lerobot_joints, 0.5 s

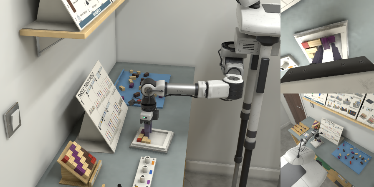R joints -93 94 90 86 86 92 13, 608 439 895, -1 0 -100, -10 -99 0, 28. Torso joints 604. Base. Camera 394 1886 1780, 16 -89 -43, -98 -18 1
{"j1.pos": -92.7, "j2.pos": 94.2, "j3.pos": 89.5, "j4.pos": 85.6, "j5.pos": 85.8, "j6.pos": 91.5, "j7.pos": 12.9, "grip.pos": 25, "t1.pos": 603.8, "forward.pos": 0.0, "left.pos": 0.0, "turn_left.pos": 0.0}

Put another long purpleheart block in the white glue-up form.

{"j1.pos": -92.9, "j2.pos": 95.8, "j3.pos": 88.2, "j4.pos": 86.3, "j5.pos": 84.3, "j6.pos": 92.9, "j7.pos": 10.6, "grip.pos": 28, "t1.pos": 603.8, "forward.pos": -0.1, "left.pos": 0.0, "turn_left.pos": 0.0}
